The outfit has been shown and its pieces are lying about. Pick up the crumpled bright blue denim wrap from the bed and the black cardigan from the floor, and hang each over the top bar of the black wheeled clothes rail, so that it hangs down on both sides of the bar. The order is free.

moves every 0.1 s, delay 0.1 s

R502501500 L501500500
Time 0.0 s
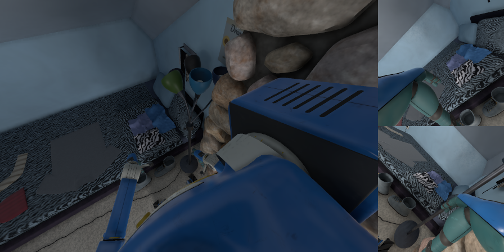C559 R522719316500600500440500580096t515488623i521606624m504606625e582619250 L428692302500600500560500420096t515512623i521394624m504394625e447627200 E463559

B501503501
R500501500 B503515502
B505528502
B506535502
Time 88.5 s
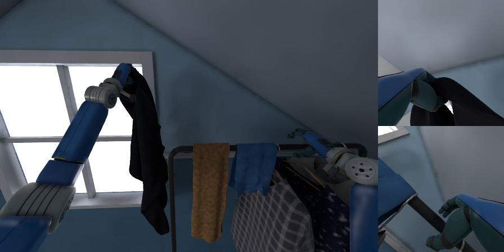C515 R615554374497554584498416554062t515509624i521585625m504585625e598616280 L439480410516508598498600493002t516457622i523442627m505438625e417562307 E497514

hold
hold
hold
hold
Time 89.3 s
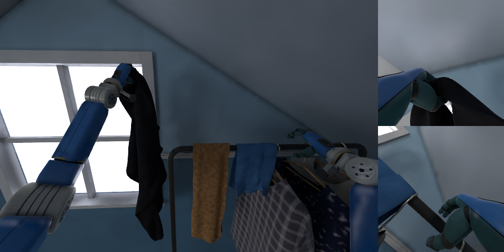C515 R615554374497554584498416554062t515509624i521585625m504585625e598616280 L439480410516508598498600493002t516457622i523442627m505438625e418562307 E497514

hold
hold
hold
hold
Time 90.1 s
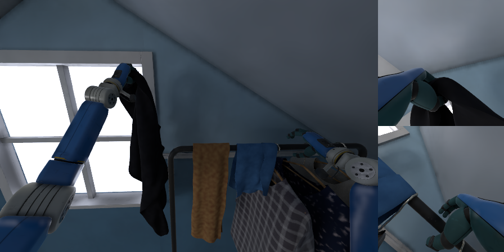C515 R615554374497554584498416554062t515509624i521585625m504585625e598616280 L439480410516508598498600493002t516457622i523442627m505438625e418562307 E497514

hold
hold
hold
hold
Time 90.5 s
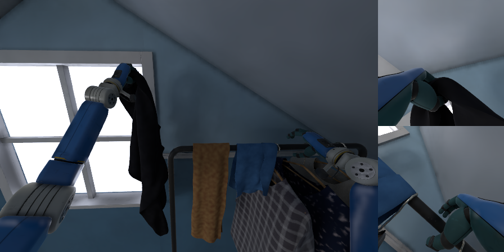C515 R615554374497554584498416554062t515509624i521585625m504585625e598616280 L439480410516507598498600493002t516457622i523442627m505438625e418562307 E497514

hold
Rt500506500i500495500m500495500 L510497497501502499500
L522496497501503499500
Rt500506500i500495500m500495500 L536494497501505500500
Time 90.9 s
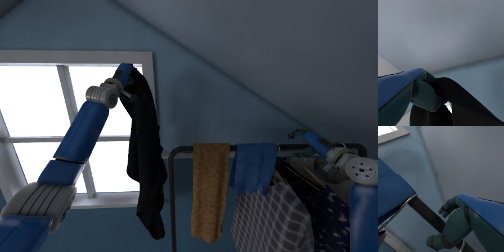C515 R615553374497554584498416554057t515511624i521583625m504583625e598616280 L442480410518507598499600493002t516457622i523442627m505438625e418562307 E497514

Rt500505500i500495500m500495500 L545493497500506500500
Rt500504500i500495500m500495500 L552493498500507500500
Rt500504500i500495500m500496500 L556493498500508499500
Rt500504500i500495500m500496500 L557493498501508499500
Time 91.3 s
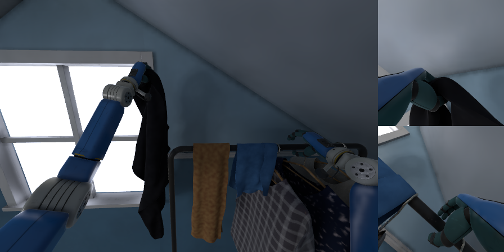C515 R615554374497554584498416554044t515517624i521576625m504576625e598616280 L463478410527507596498600493002t516457622i523442627m505438625e429560310 E497514

Ri500495500m500496500 L558493497501508499500
Rt500504500i500495500m500496500 L557493497501508500500
Rt500504500i500495500m500496500 L556492495500508500500
Rt500504500i500495500m500496500 L553492492500508500500
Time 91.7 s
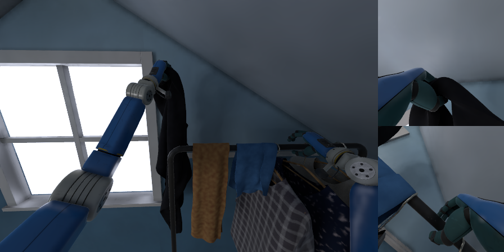C515 R614554374497554584498416554035t515521624i521571625m504572625e598616280 L483477410536507593498600493002t516457622i523442627m505438625e439558312 E497514

Rt500504500i500495500m500496500 L549491486500508500500
Rt500504500i500495500m500496500 L543491476500507500500
Rt500504500i500495500m500496500 L536491467499507500500
Rt500504500i500495500m500496500 L529490457499507500500
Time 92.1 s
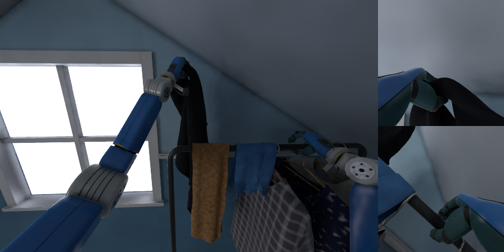C515 R614554374497554584498416554024t516526624i521564625m504567625e597616280 L505474402546508588496600493002t516457622i523442627m505438625e450555312 E497514

R497497497500500500500t499500500i500495500m500496500 L523489450498507501500e503508500
R497497497i500495500m500496500 L519491445498507501500e496506501
Ri500495500m500496500 L515494444497506501500e494505501
Ri500495500m500496500 L511498442497506502500e495507501
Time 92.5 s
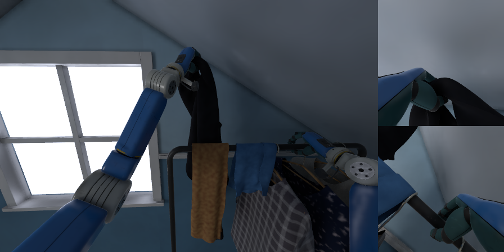C515 R614554374497554584498416554020t515525625i521558625m504562625e597616280 L513472385553511584494599491002t517457622i523442627m505438625e450558312 E497514

Ri500495500m500496500 L508501442496506502500
Ri500494500m500496500 L506505442496507503500
Rm500496500 L504509444495507504500
Ri500498499m500496500 L503517447494506505500
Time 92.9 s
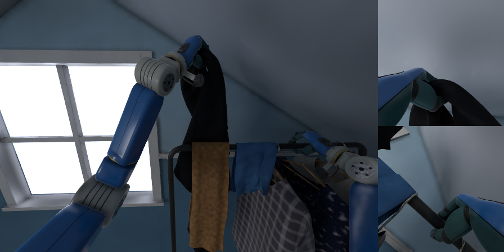C515 R614553374497554584498416554015t515525625i521554626m504557625e598615280 L518473363559518579490598486002t517457622i523442627m505438625e448561312 E497514

Rm500495500 L502524451493506505500
Rm500495500 L504532456492506506500
Rt501509498i500495498m500499499 L504537461492505507500
Rt502523494i499486495m500496497 L504541464492505508500
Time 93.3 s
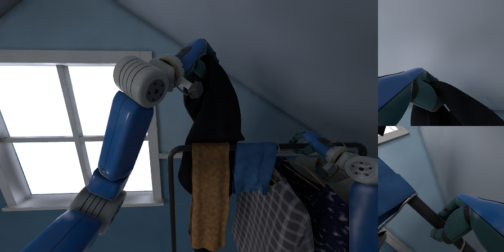C514 R614553374497555584498416555012t515525625i521552625m504552625e598615280 L520485345563530572481596478002t517457622i523442627m505438624e446566312 E497514

Rt504535487i498479490m500493495 L503544466491505508500
Rt504537484i497476487m500491495 L503546470491505508500
Ri497476487 L503549475491504508500
L502551481491503508500
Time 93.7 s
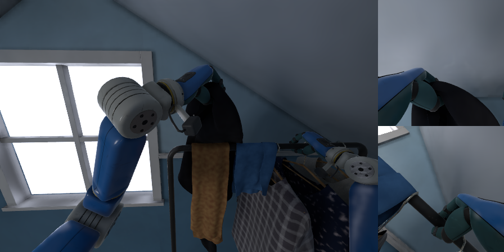C515 R614554374497555584498416555003t515531623i521550624m503549622e597616280 L522507332563546563468589468002t517458623i523442627m505439624e442577310 E497514

L502552485491503509500t503469483
L502553488492503509500
L502554490492503509500
L502555491492502508500i496530486
